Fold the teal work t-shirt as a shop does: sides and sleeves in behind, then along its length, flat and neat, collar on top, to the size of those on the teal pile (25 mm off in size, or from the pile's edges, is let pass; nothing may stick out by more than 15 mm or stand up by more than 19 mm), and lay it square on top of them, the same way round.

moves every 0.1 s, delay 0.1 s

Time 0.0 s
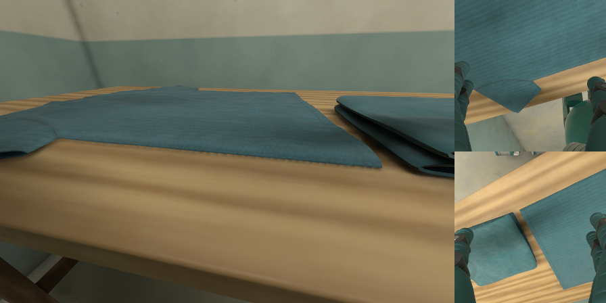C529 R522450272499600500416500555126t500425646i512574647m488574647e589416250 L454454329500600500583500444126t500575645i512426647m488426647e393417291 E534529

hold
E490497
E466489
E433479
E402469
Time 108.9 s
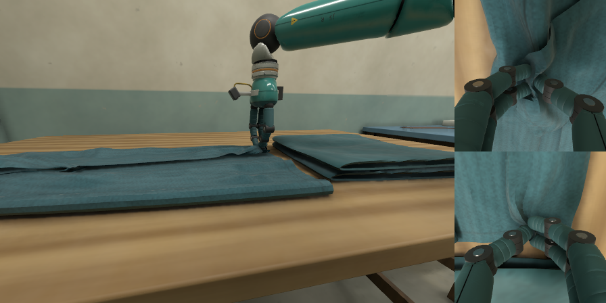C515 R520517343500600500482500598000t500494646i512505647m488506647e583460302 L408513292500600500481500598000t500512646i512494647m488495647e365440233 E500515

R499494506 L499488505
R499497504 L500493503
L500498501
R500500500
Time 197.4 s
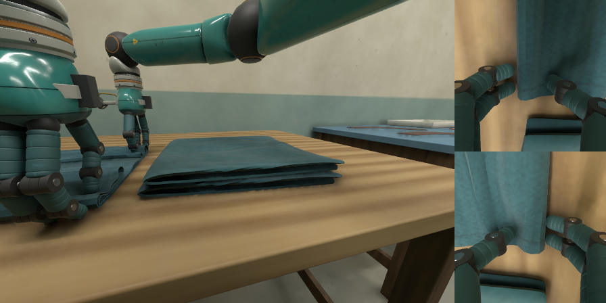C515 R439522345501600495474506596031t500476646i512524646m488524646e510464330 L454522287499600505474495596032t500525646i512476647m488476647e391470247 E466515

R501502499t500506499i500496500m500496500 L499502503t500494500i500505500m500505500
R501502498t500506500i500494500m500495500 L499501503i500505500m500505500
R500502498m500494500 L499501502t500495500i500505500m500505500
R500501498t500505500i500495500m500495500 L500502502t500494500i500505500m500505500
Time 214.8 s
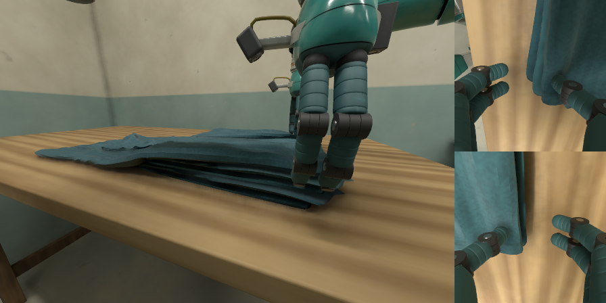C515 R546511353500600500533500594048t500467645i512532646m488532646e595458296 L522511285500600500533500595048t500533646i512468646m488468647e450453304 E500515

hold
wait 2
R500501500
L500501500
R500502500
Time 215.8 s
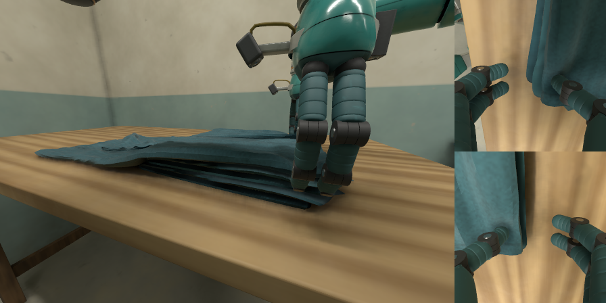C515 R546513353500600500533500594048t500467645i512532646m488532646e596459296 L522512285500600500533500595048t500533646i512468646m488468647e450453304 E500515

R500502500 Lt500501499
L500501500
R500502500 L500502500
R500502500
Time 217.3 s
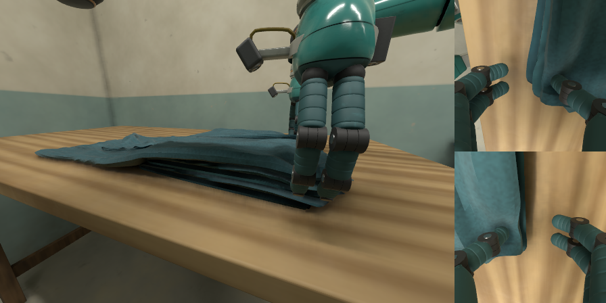C515 R546514353500600500533500594048t500467645i512532646m488532646e595459296 L522513285500600500533500595047t500532646i512468646m488468647e450454304 E500515

R501501502 L499501497t500501499
R501500503 L499501497
R502500504 L499501497
R502501504t500499500 L499501497
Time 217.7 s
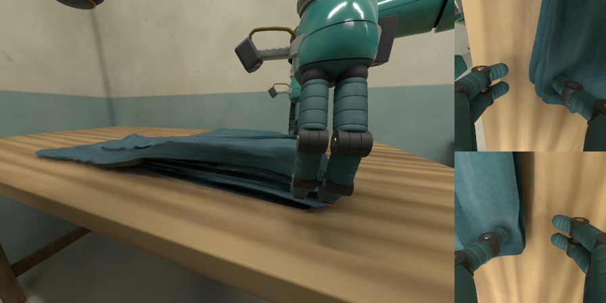C515 R547515354500600500533500594048t500467645i512532646m488532646e595460297 L521514284500600500532500595048t500533645i512468646m488468647e450454304 E500515

R501501503 L499501497
R501501503 L499501497
R501500503t500500501 L499501497
R501500502 L499501498t500499501
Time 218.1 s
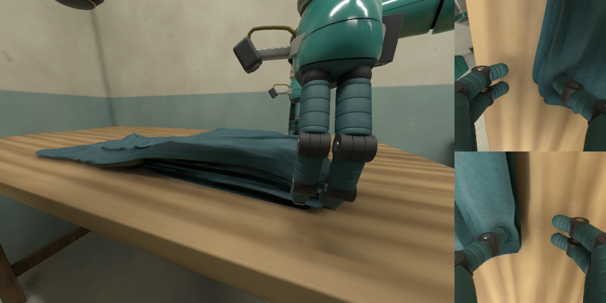C515 R547515355500600500533500594049t500466645i512532646m488532646e594460297 L521514283500600500533500595049t500534645i512468646m488468647e450454304 E500515

L499500498
R500495501t500501500 L499495499
R499489501 L500489500
R498485500t500502499 L499486501t500499500
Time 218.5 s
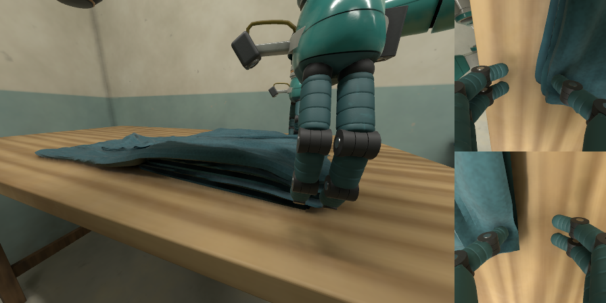C515 R547514356500600500533500594049t500466646i512532646m488532646e594460297 L520513282500600500532500595048t500533646i512468646m488468647e450454304 E500515

R497483500t500501499 L498484502
R495482501 L497482503
R493481501 L495480504t500500499
R491480500 L493479505
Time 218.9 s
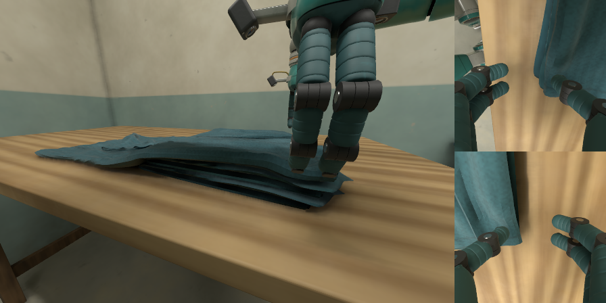C515 R546506356500600500533500594047t500467645i512532646m488532646e592456298 L519505283500600500533500595047t500532646i512468646m488468647e448450304 E500515

R488479500501499500500 L491479507
R485479501 L488479509
R482481501500500500500 L486479510
R479481501 L484480512
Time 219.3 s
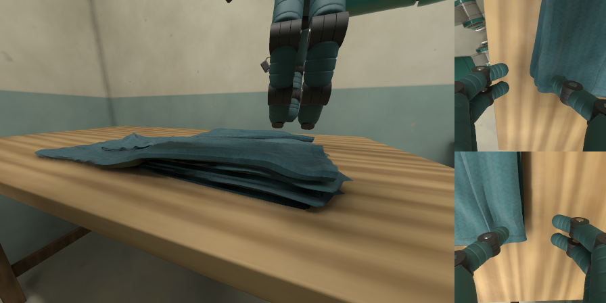C515 R540497356500600501532500595048t500467645i512532646m488532646e588452299 L515496286500600500533500594047t500532645i512468646m488468647e443445303 E500515

R476482501 L482481514
R474483501 L480482515
R473484501 L479483515
R472486501 L478484516
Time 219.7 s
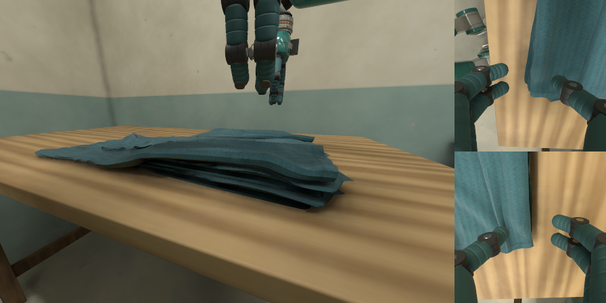C515 R529489357500600500533500595048t500467645i512532646m488532646e579449301 L506488292500600500533500594047t500533645i512468646m488468647e435442302 E500515

R472488501 L478486516
R472489502 L478488516
R474491501 L480489515
R477493501 L482491513e482491493
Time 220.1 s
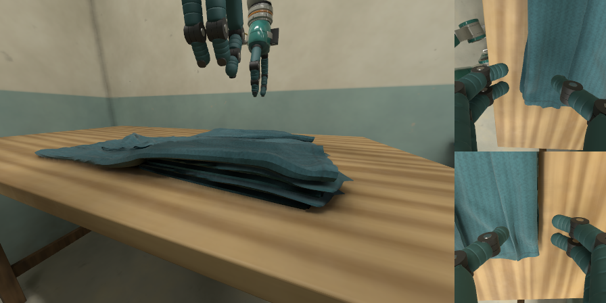C515 R517484357500600500533500595048t500467645i512532646m488532646e567445303 L497482299500600500533500594047t500533645i512468646m488468647e425441300 E500515

R481494501 L485493511e484486491
R489496501 L491495507e490491494
R496499500 Le497497498
hold
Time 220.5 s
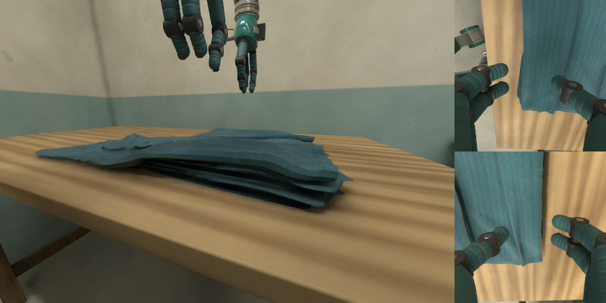C515 R510482357500600500533500595048t500467645i512532646m488532646e558444303 L491479303500600500533500594047t500533645i512468646m488468647e419437297 E500515

hold
R508502498t500504500i500496500m500496500 L507503497t500496500i500504500m500504500
R516504496t500505500i500495500m500495500 L515505494i500505500m500505500
R521506495499500500500 L521507493501500499500t500496500m500505500
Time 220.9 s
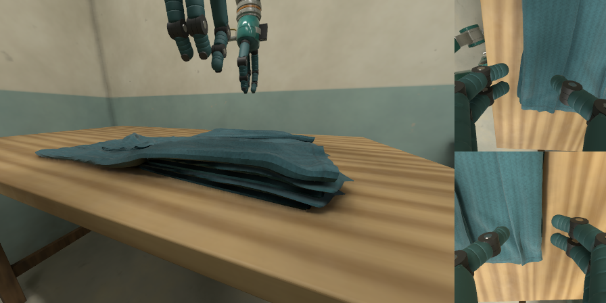C515 R512482357500600500533500595046t500468645i512532646m488531646e560444303 L492480302500600500533500594046t500532645i512468646m488468647e420437298 E500515

R522506494t500501500i500499500m500499500 L522508492t500499500i500501500m500501500
R523507493499500500500t500504500i500497500m500497500 L522509491501500500500t500496500i500503500m500503500
R524508493498500501500t500502500m500498500 L524510491501500500500t500498500
R526511493t500504499i500497499m500497499 L525512491501500499500t500496499i500503499m500503499
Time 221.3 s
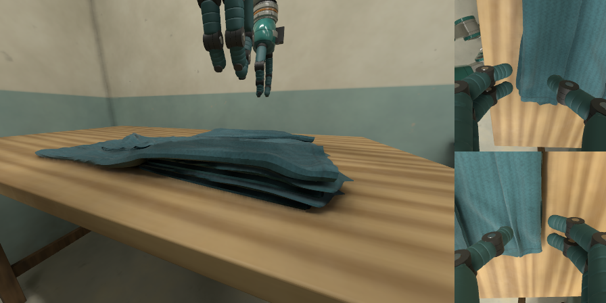C515 R522485354500600499533501595037t500473645i512527646m488526646e571446302 L503484298500600501533499594037t500527645i512473646m488473647e428437300 E500515

R526512493t500500501i500499500m500499500 L524513492502500499500t500500501i500501500m500501500
R525513492499500500500t500499500 L523514491t500496500i500503500m500503500
R523514493498500500500 L523515491t500501501i500499501m500499501
R522516494 L521517492501500499500t500501500i500500501m500500501
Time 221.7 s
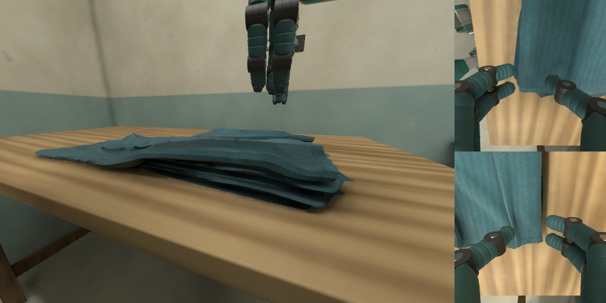C515 R532490351499600498533502594034t500474646i512525646m488525646e583449300 L512489295501600503533497594033t500525645i512475646m488475646e438439301 E500515

R520517495499500501500e520505493 L519518494i500499500m500499500
R517518495499500501500 L516519494501500499500
R515519495 L514520494
R513519496499500500500 L512520495501501500500
